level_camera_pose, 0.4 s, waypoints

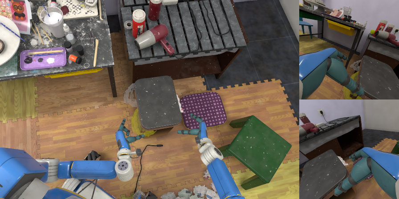R 268 1099 281, -68 59 44, 64 17 75, 96, tips 15 -12 123, 21 106 124, 4 106 125. L 6 1096 253, 54 54 64, 77 -2 -64, 72, tips 15 12 123, 16 -106 124, 6 -43 75. Base. Camera 1514, 7 94 34, 100 -8 0
R567775320432559544564517575096t500500500i500500500m500500500 L502774313554554564577498436072t500500500i500500500m500500500 B500500500

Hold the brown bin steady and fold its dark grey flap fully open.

R572791321428558538556517581096 L512780310543565563582500443071
